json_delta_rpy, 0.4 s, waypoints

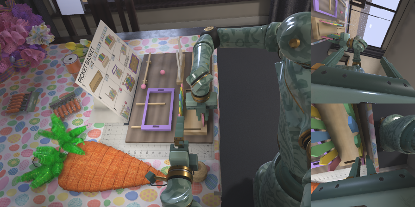R 439 -68 90, -1 0 -100, -100 -1 1, 17. L 484 160 304, 0 -100 0, 1 0 100, 110. Base. Camera 390 654 1011, 20 -64 -74, -98 -11 -16

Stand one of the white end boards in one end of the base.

{"right": {"position": {"x": 0.0, "y": 0.0, "z": 6.0}, "rotation": {"roll": -0.3, "pitch": -0.2, "yaw": -0.2}, "grip": 0.28}, "left": {"position": {"x": -0.2, "y": 0.3, "z": 0.1}, "rotation": {"roll": -0.2, "pitch": 0.0, "yaw": 0.1}}, "base": {"forward": 0.0, "left": 0.5, "turn_left": 0.0}}
